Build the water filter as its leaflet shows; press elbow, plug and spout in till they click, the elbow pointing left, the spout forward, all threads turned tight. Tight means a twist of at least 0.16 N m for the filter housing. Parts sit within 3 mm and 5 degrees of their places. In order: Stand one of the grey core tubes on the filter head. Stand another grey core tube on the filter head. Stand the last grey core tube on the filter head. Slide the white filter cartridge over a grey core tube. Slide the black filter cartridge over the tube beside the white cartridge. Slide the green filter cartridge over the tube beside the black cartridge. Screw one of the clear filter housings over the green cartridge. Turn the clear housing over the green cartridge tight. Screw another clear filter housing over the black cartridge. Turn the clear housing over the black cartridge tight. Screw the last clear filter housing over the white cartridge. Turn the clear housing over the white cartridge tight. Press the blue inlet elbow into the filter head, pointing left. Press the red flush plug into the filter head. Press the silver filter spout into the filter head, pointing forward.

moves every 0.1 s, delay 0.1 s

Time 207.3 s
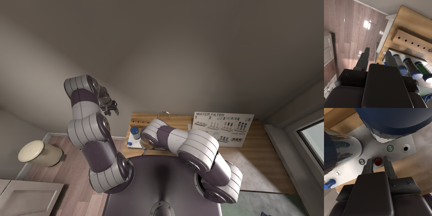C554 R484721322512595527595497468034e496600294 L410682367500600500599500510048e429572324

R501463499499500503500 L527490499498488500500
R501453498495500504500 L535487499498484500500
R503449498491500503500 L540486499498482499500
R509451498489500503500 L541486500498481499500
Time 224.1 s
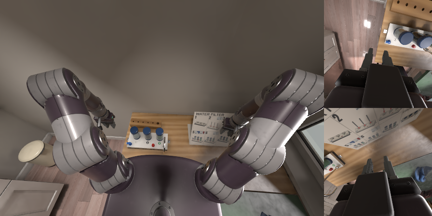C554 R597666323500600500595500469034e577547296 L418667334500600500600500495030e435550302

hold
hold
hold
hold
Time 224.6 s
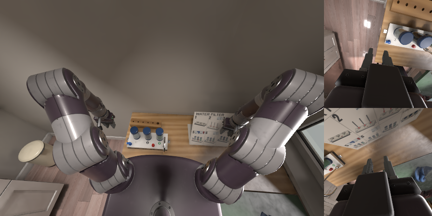C554 R597666323500600500595500469034e577547296 L418667334500600500600500495030e435550302

done
